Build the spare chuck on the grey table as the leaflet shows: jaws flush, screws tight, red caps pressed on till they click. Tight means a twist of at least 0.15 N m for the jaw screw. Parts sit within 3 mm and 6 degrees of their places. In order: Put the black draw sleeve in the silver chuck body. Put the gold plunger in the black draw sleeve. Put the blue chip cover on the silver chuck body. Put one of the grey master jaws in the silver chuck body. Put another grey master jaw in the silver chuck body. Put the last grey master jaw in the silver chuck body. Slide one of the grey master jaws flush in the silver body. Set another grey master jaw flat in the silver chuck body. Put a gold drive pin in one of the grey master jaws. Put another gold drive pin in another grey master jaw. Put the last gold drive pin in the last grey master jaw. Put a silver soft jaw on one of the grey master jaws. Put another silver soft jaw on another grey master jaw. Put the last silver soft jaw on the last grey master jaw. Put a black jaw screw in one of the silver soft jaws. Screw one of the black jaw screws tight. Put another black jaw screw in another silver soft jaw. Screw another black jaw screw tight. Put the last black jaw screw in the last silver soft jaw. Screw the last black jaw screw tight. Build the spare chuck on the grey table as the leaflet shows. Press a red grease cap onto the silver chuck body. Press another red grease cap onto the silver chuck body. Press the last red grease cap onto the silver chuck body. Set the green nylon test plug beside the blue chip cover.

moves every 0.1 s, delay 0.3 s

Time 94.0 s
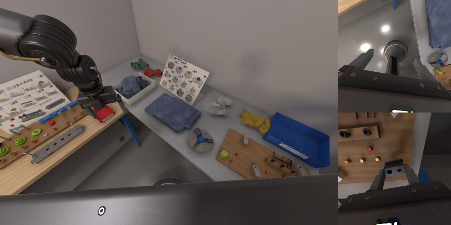C554 R669669255500600500588500452052e658541233 L434597325500600500596500528110e385498301

R484489540500510500500
R480490544500511500500
R478491546500512500500
R476492545500512500500
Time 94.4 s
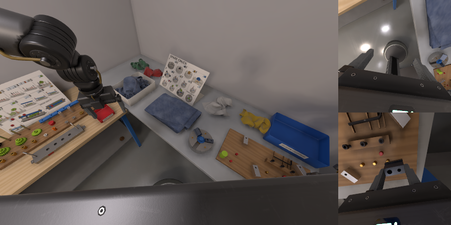C554 R665664266500600500583500445052e658541235 L434597325500600500596500528110e385498300

R476493543500512500500
R475494541500512500500
R475494538500513500500
R474495535500512500500
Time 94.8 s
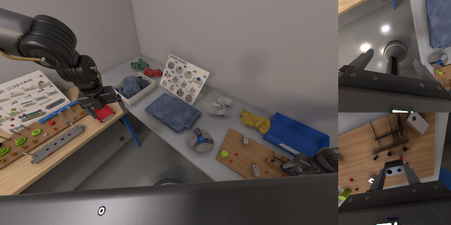C554 R658661282500600499574500433052e658545241 L434597325500600500596500528110e385498300

R473495534501512500500
R471495532500512500500
R471495530500512500500
R470496527500512500500
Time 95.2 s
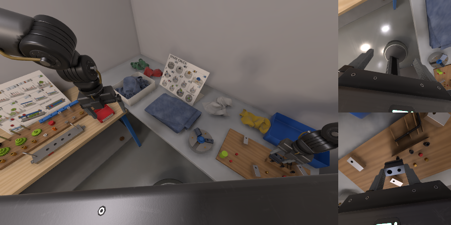C554 R646659300500600499559500419052e657551255 L434597325500600500596500528110e385498300

R470496524500512500500e493506528
R469496522500512500500
R467495522500513500500
R466496518500513500500
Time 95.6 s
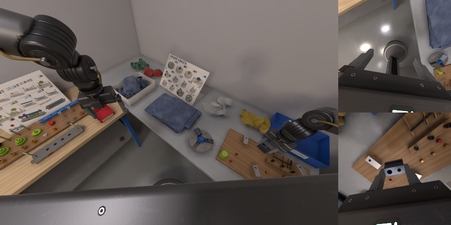C554 R634657312500600500544500410052e655556266 L434597325500600500596500528110e385498300

R466496516500512500500
R465497514500512500500e488505527
R465497511500512500500e487503527
R463497509500512500500
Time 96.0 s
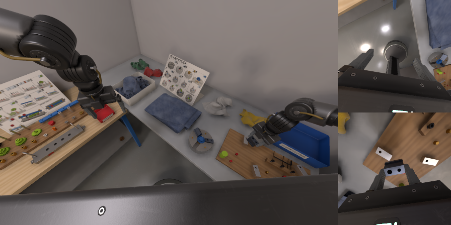C554 R623656320500600499529500404052e652558275 L434597325500600500596500528110e385498300

R463497507500512500500
R462497505500512500500
R461497503500513500500
R460498501500513500500e481504527
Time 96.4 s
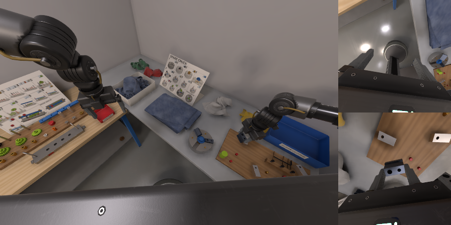C554 R606655325500600500510500400052e645561289 L434597325500600500596500528110e385498300

R459498499500512500500e479498530
R458498496500512500500e476497531
R457498494500512500500e473495532
R458499492500512500500e470497531
